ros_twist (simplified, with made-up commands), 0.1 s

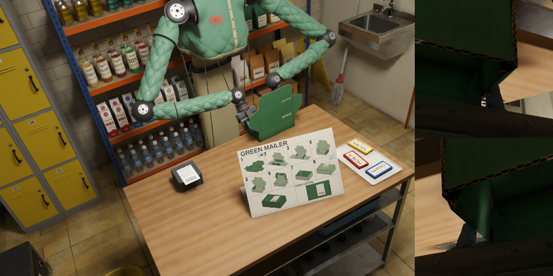R 554 -83 853, 61 12 -78, -5 99 11, 24. L 543 135 847, 62 3 -79, -4 100 0, 8. Base. Camera 1905 -828 2058, -74 26 -62, 43 89 -15

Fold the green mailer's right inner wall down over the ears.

right_twist: {linear: {x: -0.003, y: -0.017, z: -0.007}, angular: {x: -0.36, y: 0.01, z: 0.01}}
right_gripper: {position: 0.022}
left_twist: {linear: {x: 0.000, y: 0.000, z: 0.000}, angular: {x: 0.00, y: 0.00, z: 0.00}}
left_gripper: {position: 0.000}
cmd_vel: {linear: {x: 0.000, y: 0.000}, angular: {z: 0.00}}
